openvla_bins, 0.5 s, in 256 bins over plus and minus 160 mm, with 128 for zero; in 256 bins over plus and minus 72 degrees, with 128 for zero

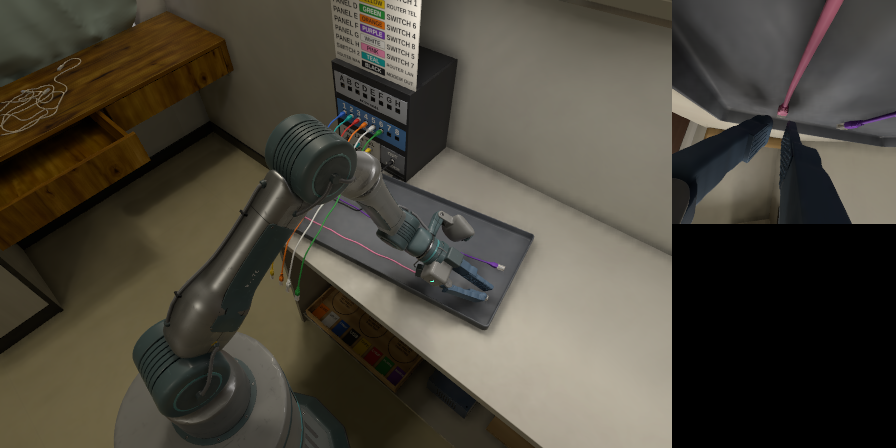R 341 148 991, 82 55 15, 45 -78 43, 16. Base. Camera 1681, -9 -63 -77

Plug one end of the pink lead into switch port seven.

129 135 135 133 129 125 45 128 128 128
